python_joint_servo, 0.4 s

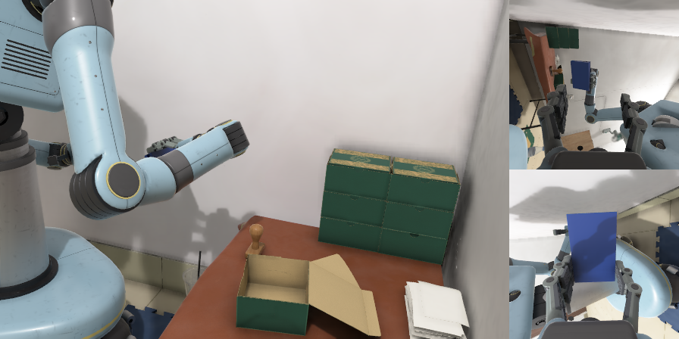R joints 3 30 117 92 -92 3, 317 -146 159, -17 87 -46, 15 -44 -89, 67. L joints -13 3 100 117 -78 -28, 300 63 148, 33 -90 29, -10 27 96, 84. Torso joints 102. Camera -276 -1034 547, 67 65 -35, 71 -70 6
right.servo_j([0.051, 0.522, 2.034, 1.611, -1.599, 0.058])
right.gripper.move(0.067)
left.servo_j([-0.223, 0.061, 1.738, 2.033, -1.358, -0.495])
left.gripper.move(0.084)
torso.move(0.102)

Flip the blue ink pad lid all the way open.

right.servo_j([0.101, 0.818, 1.994, 1.601, -1.523, -0.002])
right.gripper.move(0.050)
left.servo_j([-0.223, 0.059, 1.738, 2.033, -1.358, -0.495])
